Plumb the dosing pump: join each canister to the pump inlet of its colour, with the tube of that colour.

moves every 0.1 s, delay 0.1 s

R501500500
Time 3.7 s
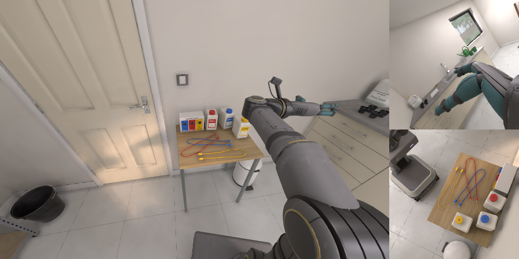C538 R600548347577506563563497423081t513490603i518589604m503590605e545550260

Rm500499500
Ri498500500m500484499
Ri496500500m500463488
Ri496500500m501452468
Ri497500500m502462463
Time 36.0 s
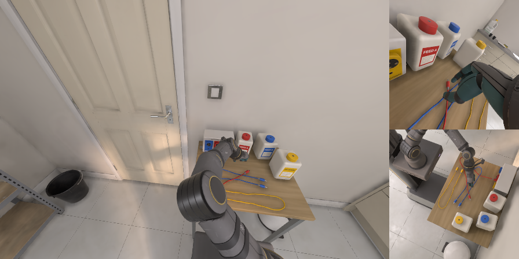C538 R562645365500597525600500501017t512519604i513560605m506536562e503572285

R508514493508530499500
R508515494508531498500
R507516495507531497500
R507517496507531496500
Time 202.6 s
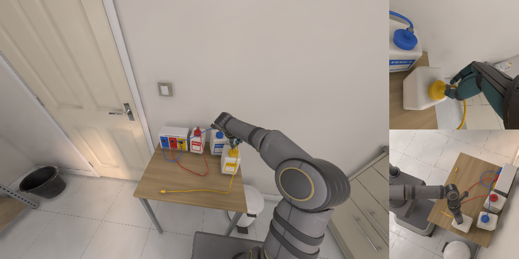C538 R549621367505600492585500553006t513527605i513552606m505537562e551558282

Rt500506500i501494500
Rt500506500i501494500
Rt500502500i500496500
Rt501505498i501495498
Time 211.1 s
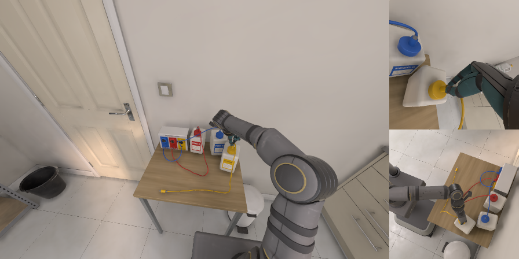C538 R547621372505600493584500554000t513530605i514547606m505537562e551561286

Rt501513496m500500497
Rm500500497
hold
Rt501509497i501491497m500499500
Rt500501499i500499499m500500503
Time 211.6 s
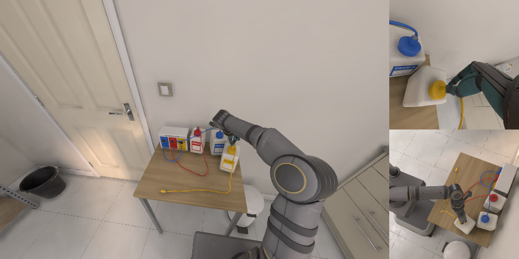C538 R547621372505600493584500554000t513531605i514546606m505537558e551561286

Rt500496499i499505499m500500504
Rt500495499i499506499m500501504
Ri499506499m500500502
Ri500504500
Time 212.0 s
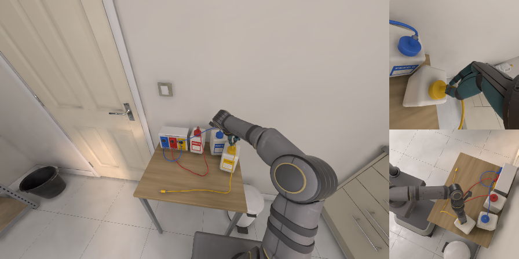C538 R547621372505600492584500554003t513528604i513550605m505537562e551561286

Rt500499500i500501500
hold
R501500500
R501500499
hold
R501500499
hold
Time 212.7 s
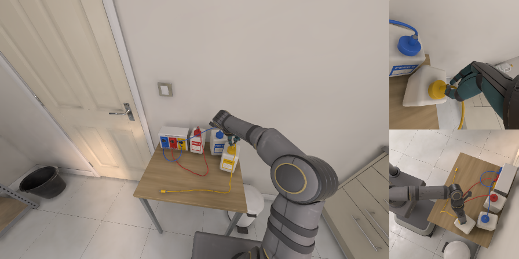C538 R547621371505600493584500554006t513526604i513552605m505536562e551561286

hold
Rt500504500i500496500
hold
Ri500496500
Rt500504500i501496500
Ri501495500
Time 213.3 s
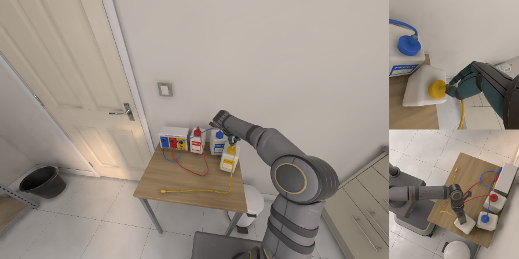C538 R547621371505600493584500554001t513529604i513549605m505536562e551561286

Rt500503500i500501500
Rt500502499i500496498
R501500500t501506498i501492497m500500498
Rt501509497i502488496m500500497
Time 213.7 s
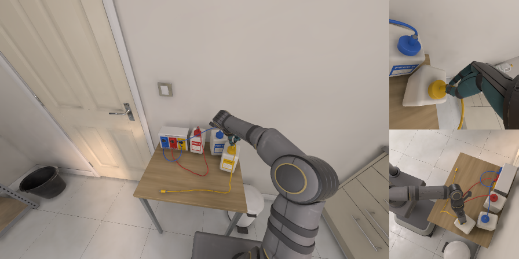C538 R547621371505600493584500554000t513531604i513548605m505536562e551561286

Rt501510496
Rm500500497
Rm500500497
Rt501510497
Rm500500497
hold
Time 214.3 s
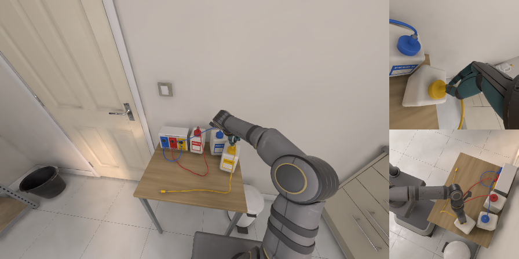C538 R548621371505600493584500554000t513531604i514546605m505537557e551561286

hold
R500501501t502516494i503484493m500500498
R501503502t502522490i504478489
R501506502t503523490m500501498
R501508502i505478489
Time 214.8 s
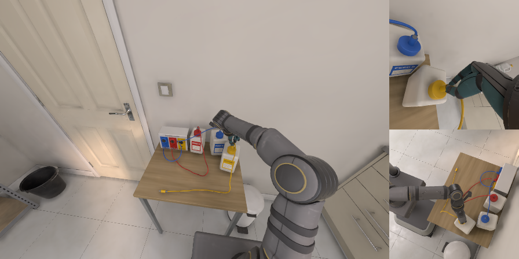C538 R548621372505600493584500554000t513531604i514546605m505537554e551561286

R500511501
R500513500
R500512500m500500499
hold
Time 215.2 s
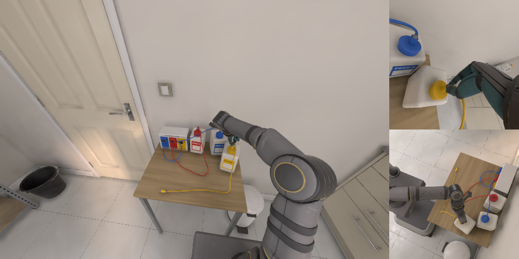C539 R552624373505600493585499553000t512531604i514546605m505538553e555563288

hold
hold
R500507500
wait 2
R500510500
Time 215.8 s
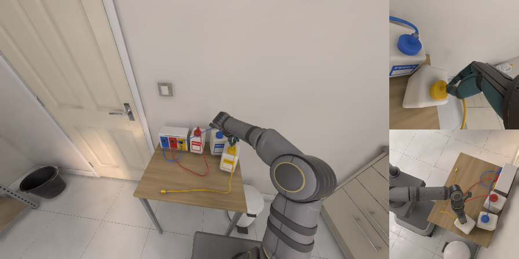C539 R552625373505600493585499552000t512531604i514546605m506538553e555563288

R500512500
R500515500
R500516500
hold
hold
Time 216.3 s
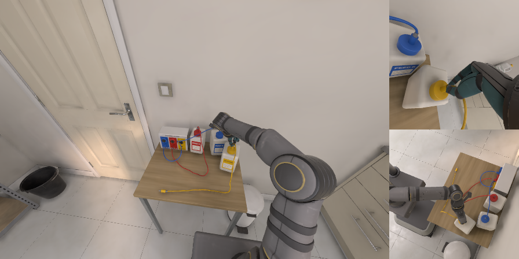C539 R552625373505600494585498552000t512531604i514546605m506538553e555563288

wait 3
R500506500
R500499500t503523490
R500497500t502516493i503485493m500500502
Rt501502498i500500498m500499506
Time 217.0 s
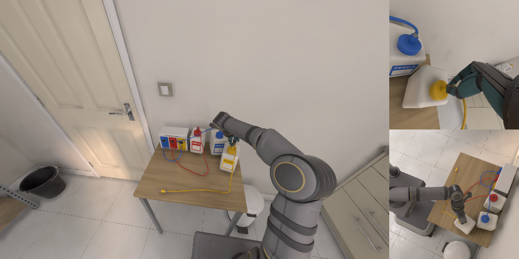C539 R552625373505600493585499552000t512531604i514546605m506538553e555563288

Rt500492500i499510500m500500506
Rt501490501i499511501m500499507
Rt500490501i499511501
Rt500495501i499505501
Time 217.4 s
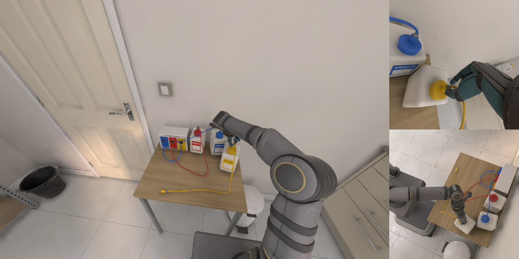C538 R548622372505600493584500554009t513524604i513555605m506537560e551561287

Rt500499500i500501500m500500502
R500499500t500499500i500501500
R500496501
R500492501
R500486501
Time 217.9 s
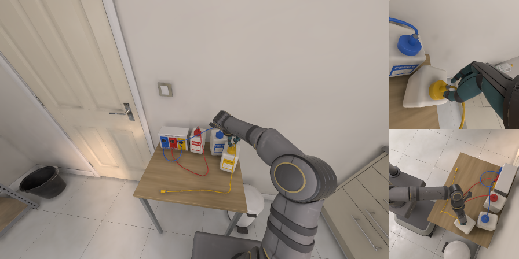C538 R548622372505600492584500554014t513521605i513558605m506536562e551561287

R500482501
R500479502
R500480502
R500485501
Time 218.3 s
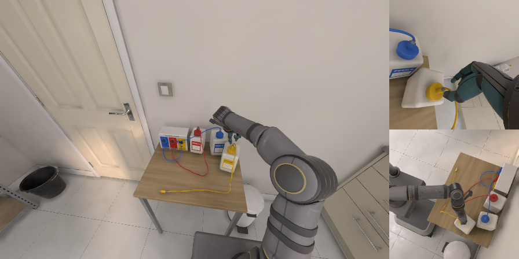C538 R547616373505600493584500554015t513520605i513559605m506536562e551561286

hold
hold
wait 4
R501501501
hold
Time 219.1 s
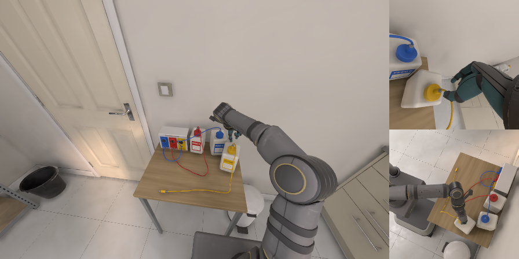C538 R547613373505600493584500554015t513520605i513559605m506536562e551560286

hold
hold
hold
R488500501502496504500t500498500i500501500
R475501502504492507500e502497495
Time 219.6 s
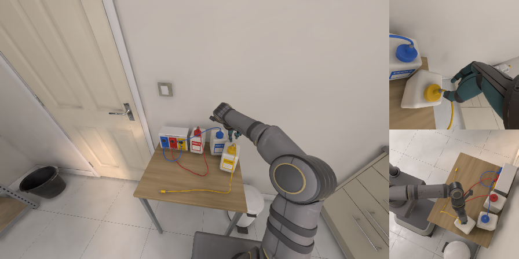C538 R547614373505600493584500554015t513520605i513559605m506536562e551561286

R459505501506487511500
R449510499507484513500i500501500
R442517495508482514500
R438523491509481514500
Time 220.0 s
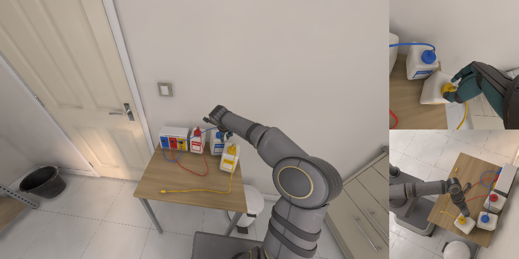C538 R534616373494600499576505565017t512519605i513560605m506536562e551559284

R438528485509481514500
R439531481509482514500
R441533477508483514500
R443534474507483514500
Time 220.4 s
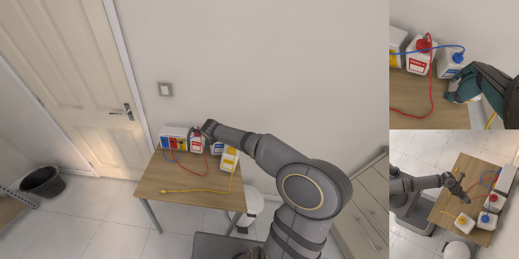C538 R513625369479598506559508580017t512519605i513560605m506536562e549557279

R446536470507484513500
R447536468507484513500
R449537465507484513500
R451537463507484512500
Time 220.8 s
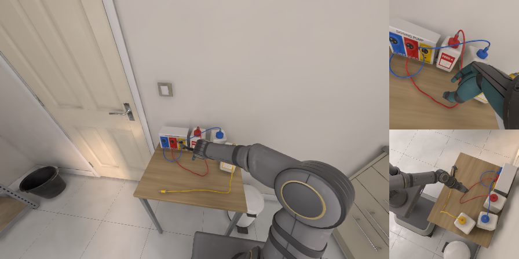C538 R495636360464593509543508590017t512519605i513560605m506536562e546555276

R455539460507485512500e486501505
R457540458506485512500e495507517
R461539458505486511500e507515531
R465535461505486511500e515522541
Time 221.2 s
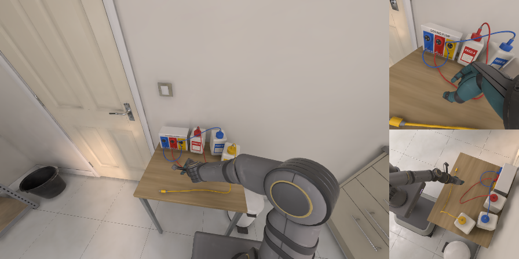C538 R480649347452587509526505596017t512519605i513560605m506536562e542555278

R470529467505488510500
R475524472505489510500
R481519479504492508500
R487515484503494506500
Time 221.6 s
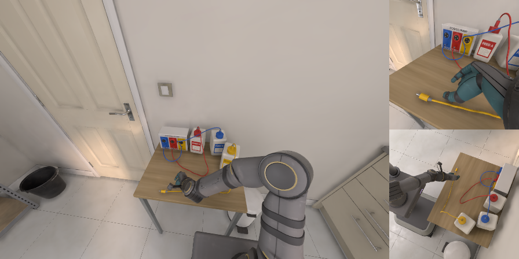C538 R470659336442581506512502599017t512519605i513560605m506536562e546563290

R493509491
R497505495
hold
R500500500
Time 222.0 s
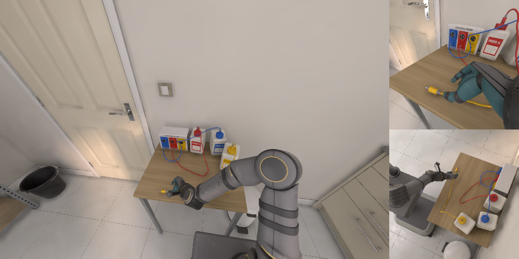C538 R467662333438579505509500600017t512519605i513560605m506536562e548568297

hold
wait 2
R495501501500499500500
R489503501500498500500
R482508501
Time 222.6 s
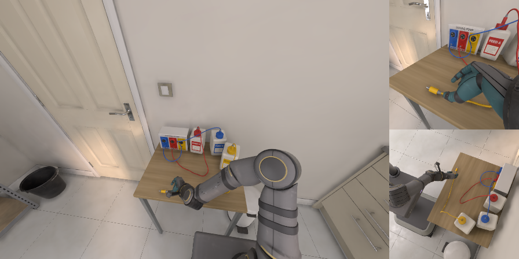C538 R466662333438579505508500600017t512519605i513560605m506536562e547569297

R479512501500497500500
R480515502
R483517501501497499500
R488517501
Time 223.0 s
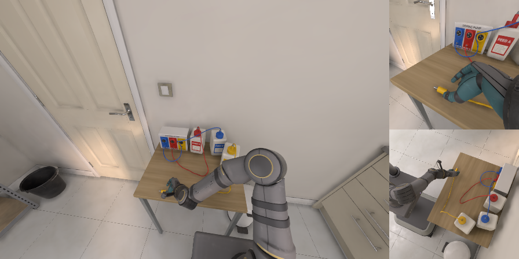C538 R460666333438579503505500600017t512519605i513560605m506536562e543573302

R492516501
R496513501
R498510500
R499506500
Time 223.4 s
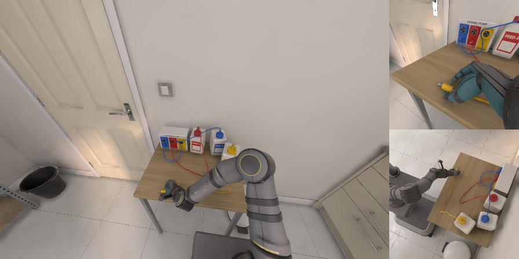C538 R457671333439579503504500600017t512519605i513560605m506536562e540578306

hold
hold
Rt500503500i500497500
Rt499505500i500495500
Ri500494500
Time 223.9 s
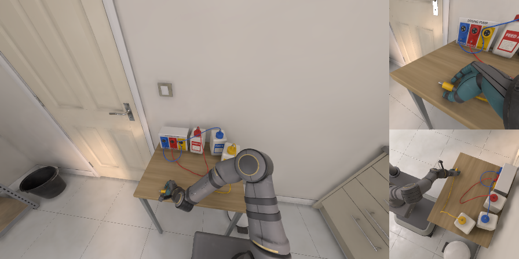C538 R456672334439579503504499600016t513519605i513560606m506536562e539579307

Rt499505500i500494500
Rt499505500i500494500
Ri500493500
Rt499505500i500493500
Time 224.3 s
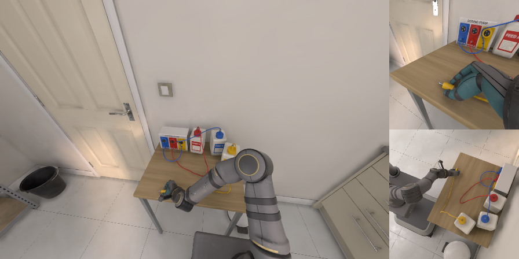C538 R456672334439579503504499600008t514524605i513554606m506536562e539579307

Rt499505500i501492500
Ri501491499
Rt500506498i502491497
Rt501515494i503482492m500500498
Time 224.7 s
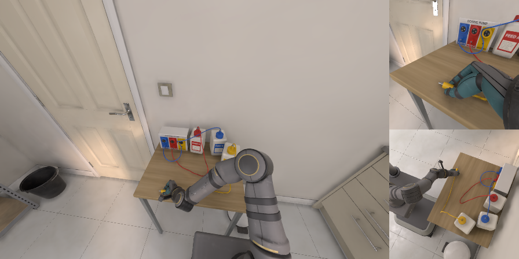C538 R456672334439579503504499600004t513527605i513550607m506536562e539579307

Rt502523490i505475488m500500497
Rt502525489i505475487
R501502500i505475488m500500497
R501503500t502525489m500500497
Rt502524490
R501501500
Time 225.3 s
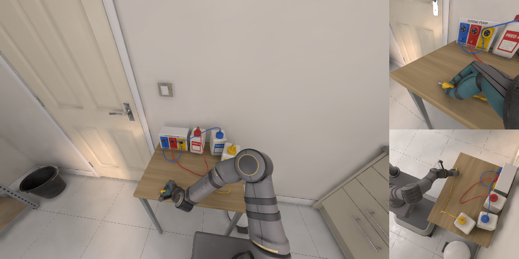C538 R456672334439579503504499600003t514528604i513548606m506537558e539580307

Rm500500497
hold
hold
Rm500500498
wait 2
R501498500m500501499
R501494499
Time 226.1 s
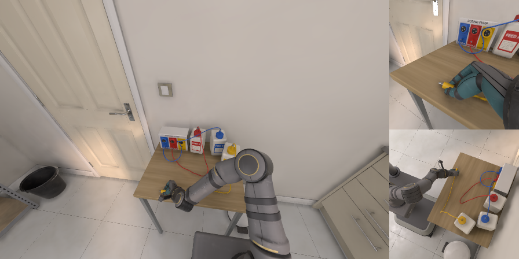C538 R456672334439579503504499600003t514527605i513548606m506537554e539579307

R502489500
R503483500t501519493i504481492m500500499
R504480500t500512496i502488495
R506479500499501501500e509484487
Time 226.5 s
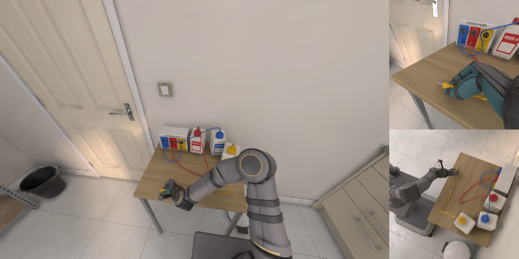C538 R457669333439579503504499600003t514527605i513549606m506538553e540577305

R509479505497506504500
R511480512494512508500
R513481517491516511500
R514482520490519512500
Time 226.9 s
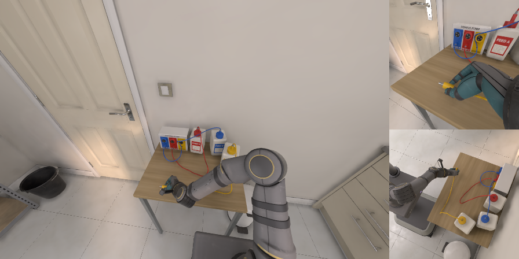C538 R459662335435576505511504599004t513527604i513549606m506538552e543572301

R514484521490519513500
R514485521490520513500
R514488522490519513500
R514490522490519512500
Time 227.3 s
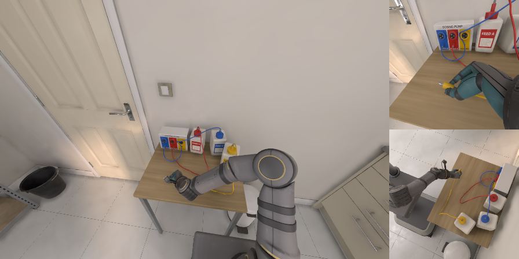C538 R463657342427567511531518594004t513527604i513549606m506538552e548570299

R514492523490519512500
R513494523490520512500
R513496524490520513500e510508505
R513497524490520512500e510510506
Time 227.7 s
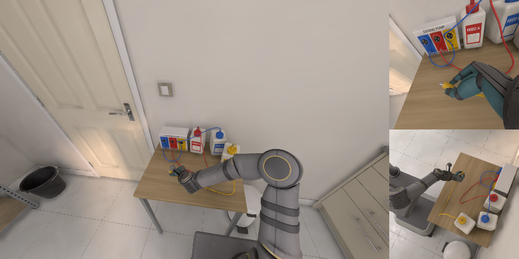C538 R467654350422559520546533582004t513527604i513549606m506538552e551570298

R513499525490519512500e509511507
R512500525490519512500
R512502526490519513500
R511503527490520513500
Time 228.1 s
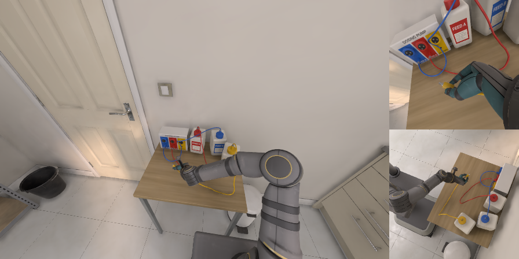C538 R471653358420551531557549566004t513527604i513549606m506538552e554573300

R511505528490520512500
R510506528491519512500
R510508528491519512500
R509509529490519512500
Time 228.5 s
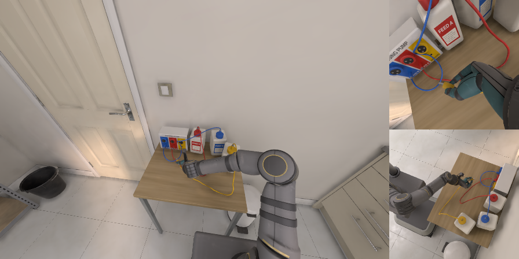C538 R474655367421544544561563547004t513527604i513549606m506538552e555578303

R509510530490520513500
R508511531490520513500
R507512531490520513500e499525514
R507512532490519512500
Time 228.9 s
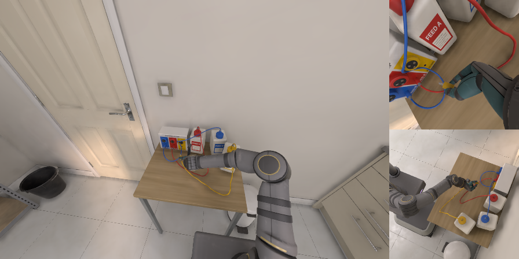C538 R477658378426539556560576526004t513527604i513549606m506538552e554583307

R505513532490519512500
R505514531491518511500t502512496i502487496
R504513527492516510500t502514496i502486496
R503510521494512508500i502486495
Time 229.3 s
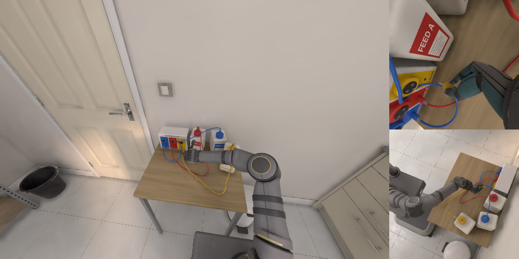C538 R479662388434536566552585505004t513528604i513550606m506538552e553592312

R502506513496508505500t502512496i502487495
hold
hold
Ri502487496
